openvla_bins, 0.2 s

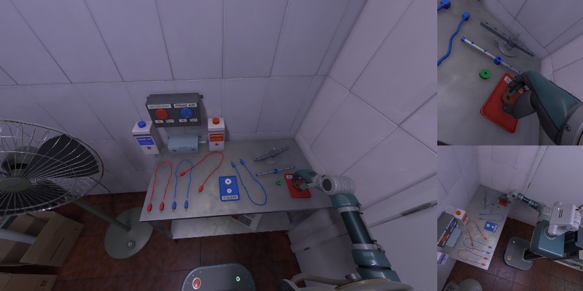R 386 194 718, 0 68 74, -8 -73 67, 23, tips 15 27 124, 24 66 125, 6 64 125, -10 43 56, -22 42 51. Base. Camera 679, 0 -68 -74

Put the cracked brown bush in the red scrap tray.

128 127 127 128 128 128 61 128 122 130 128 131 129 128 131 129 128 128 128 128 128 128 128 128 128
